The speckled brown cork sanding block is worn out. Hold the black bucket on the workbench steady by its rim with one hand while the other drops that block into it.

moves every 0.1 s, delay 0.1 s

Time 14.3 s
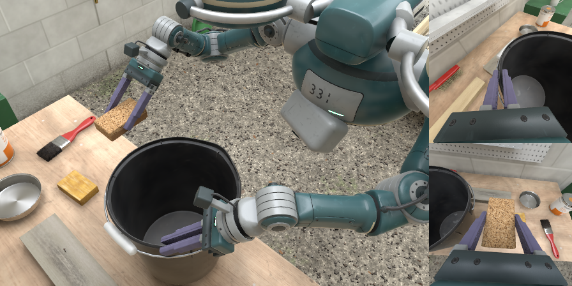C548 R448647400450566444425499566061e501642471 L479656327423563506504495600009e581624331

R528477456500491499500
R530486453500490499500e480488471
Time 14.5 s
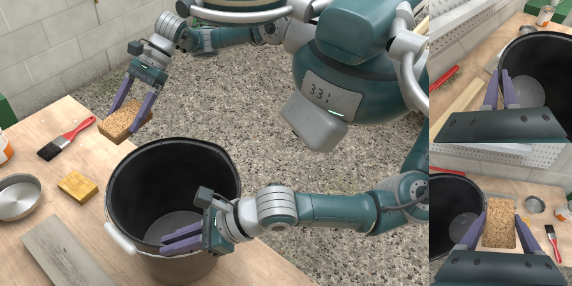C548 R454643391454567442421499562061e495637468 L479656327423563506504495600009e581624331

R531494452500490499500e485498464
R532504452500489499500
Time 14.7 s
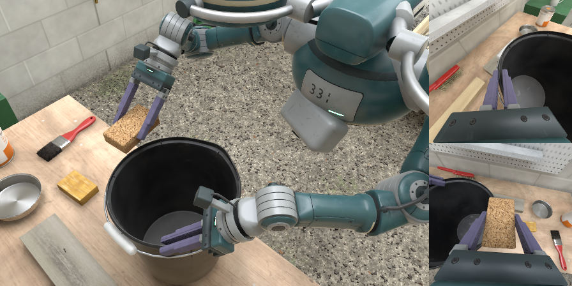C548 R460641382458568440417499556061e492636461 L479656327423563506504495600009e581624331

R532514454500489499500
R532525458500489499500
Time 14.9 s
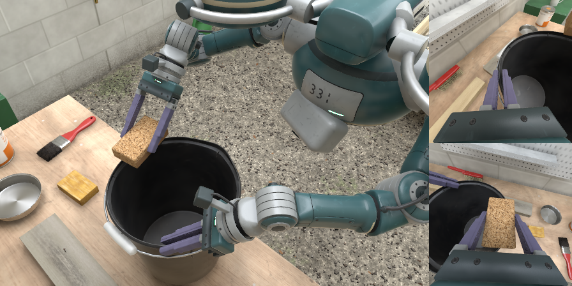C548 R466643373463568437414499550061e491637454 L479656327423563506504495600009e581624331

R530532462500491499500
R526536468501492499500
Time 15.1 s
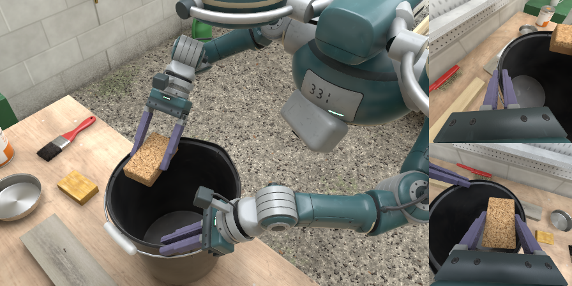C548 R472649365467569435411499545061e492641449 L479656327423563506504495600009e581624331

R522536474501493499500
R517533480500494499500
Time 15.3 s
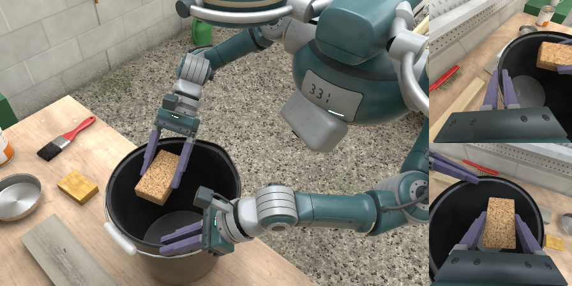C548 R476657359471570434409499540061e494644446 L479656327423563506504495600009e581624331

R513527486500496500500
R508519491500497500500
